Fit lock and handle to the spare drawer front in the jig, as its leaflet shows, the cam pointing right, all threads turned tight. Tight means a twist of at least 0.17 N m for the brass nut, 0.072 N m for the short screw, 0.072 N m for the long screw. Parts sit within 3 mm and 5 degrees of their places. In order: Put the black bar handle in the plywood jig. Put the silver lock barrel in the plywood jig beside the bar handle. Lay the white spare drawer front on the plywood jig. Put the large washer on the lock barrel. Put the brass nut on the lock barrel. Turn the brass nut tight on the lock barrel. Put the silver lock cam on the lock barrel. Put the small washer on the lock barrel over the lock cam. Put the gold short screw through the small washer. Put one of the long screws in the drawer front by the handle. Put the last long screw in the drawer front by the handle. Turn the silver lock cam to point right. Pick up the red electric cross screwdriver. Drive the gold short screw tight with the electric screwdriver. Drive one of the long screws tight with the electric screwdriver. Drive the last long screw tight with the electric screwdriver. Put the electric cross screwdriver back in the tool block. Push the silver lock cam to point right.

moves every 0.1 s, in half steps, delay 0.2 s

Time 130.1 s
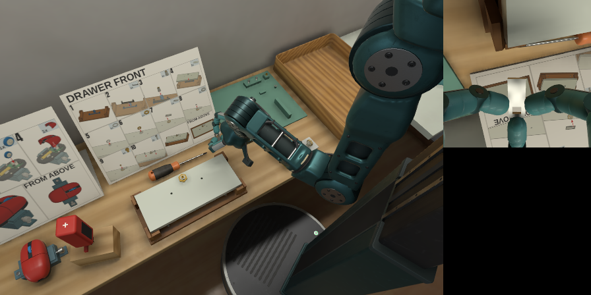C558 R503687369450579537415448497017t500482637i515509637m486508636e570648314

R460502456515432469500i497496497m500499499
R462504456512432466500i497496497
R462504456510432465500i497496497m500499500
R462504456509432463500i497496497m500499500
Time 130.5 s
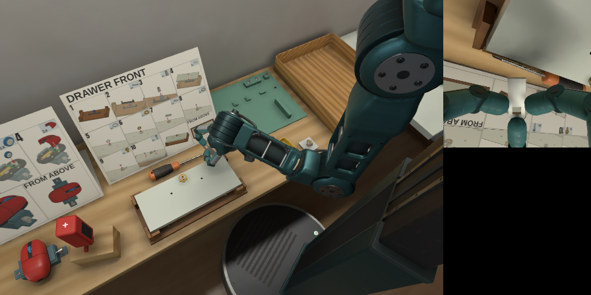C558 R494688358455587520422473444017t500482637i515509637m486508636e568649317

R461506458507434463500i497496497m500499500
R460508456505434462500i497496497m500499500
R460510454503432460500i497496498m500499500
R460510454501436463500i497496498m500499500
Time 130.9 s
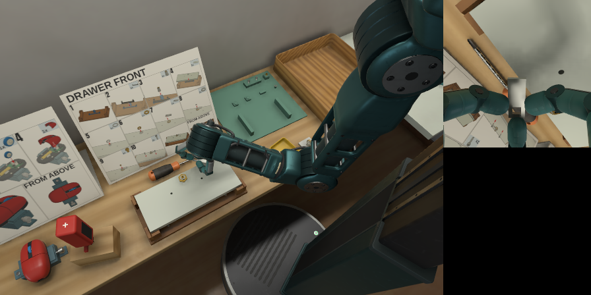C558 R486690349473596508454495411017t500482637i515509636m486508636e558649320

R466512461497448470500i496496498m500499500
R474512469494460477500i496496497m502499498
R486506483497478488500i496496497
Ri496496497m501499499
